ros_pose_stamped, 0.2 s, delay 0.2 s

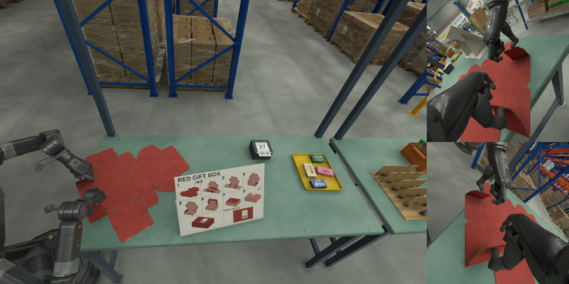R 426 -149 70, 5 9 -99, 52 85 10, 29, tips 16 17 107, 16 78 107, 6 43 74, -9 40 66, -21 39 59. L 419 5 68, 6 -8 -100, -59 80 -10, 30, tips 16 -16 107, 16 -78 108, 6 -43 75, -10 -40 66, -21 -39 60. Base. Camera 539 -802 1014, 45 54 -71, 82 -56 9
right_pose: {position: {x: 0.4263, y: -0.1492, z: 0.0700}, orientation: {x: 0.269, y: 0.962, z: 0.049, w: 0.013}}
right_gripper: {position: 0.0291}
right_thumb: {thumb_x: 0.0163, thumb_y: 0.0167, thumb_z: 0.1066}
right_index: {index_x: 0.0159, index_y: 0.0781, index_z: 0.1072}
right_middle: {middle_x: 0.0062, middle_y: 0.0435, middle_z: 0.0744}
right_ring: {ring_x: -0.0095, ring_y: 0.0400, ring_z: 0.0664}
right_little: {little_x: -0.0211, little_y: 0.0389, little_z: 0.0593}
left_pose: {position: {x: 0.4191, y: 0.0053, z: 0.0684}, orientation: {x: -0.311, y: 0.949, z: -0.047, w: 0.015}}
left_gripper: {position: 0.0296}
left_thumb: {thumb_x: 0.0162, thumb_y: -0.0161, thumb_z: 0.1068}
left_index: {index_x: 0.0158, index_y: -0.0781, index_z: 0.1078}
left_middle: {middle_x: 0.0063, middle_y: -0.0432, middle_z: 0.0745}
left_ring: {ring_x: -0.0095, ring_y: -0.0399, ring_z: 0.0659}
left_little: {little_x: -0.0215, little_y: -0.0387, little_z: 0.0598}
base: {forward: 0.0000, left: 0.0000, turn_left: 0.000}

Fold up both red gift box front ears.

right_pose: {position: {x: 0.4278, y: -0.1310, z: 0.0219}, orientation: {x: 0.324, y: 0.940, z: 0.102, w: 0.036}}
right_gripper: {position: 0.0301}
right_thumb: {thumb_x: 0.0158, thumb_y: 0.0157, thumb_z: 0.1066}
right_index: {index_x: 0.0155, index_y: 0.0787, index_z: 0.1071}
right_middle: {middle_x: 0.0062, middle_y: 0.0435, middle_z: 0.0736}
right_ring: {ring_x: -0.0095, ring_y: 0.0400, ring_z: 0.0666}
right_little: {little_x: -0.0206, little_y: 0.0389, little_z: 0.0591}
left_pose: {position: {x: 0.4222, y: -0.0123, z: 0.0203}, orientation: {x: -0.366, y: 0.925, z: -0.098, w: 0.040}}
left_gripper: {position: 0.0290}
left_thumb: {thumb_x: 0.0162, thumb_y: -0.0158, thumb_z: 0.1066}
left_index: {index_x: 0.0158, index_y: -0.0776, index_z: 0.1076}
left_middle: {middle_x: 0.0063, middle_y: -0.0432, middle_z: 0.0746}
left_ring: {ring_x: -0.0095, ring_y: -0.0403, ring_z: 0.0659}
left_little: {little_x: -0.0213, little_y: -0.0387, little_z: 0.0598}
base: {forward: 0.0000, left: -0.0001, turn_left: 0.000}
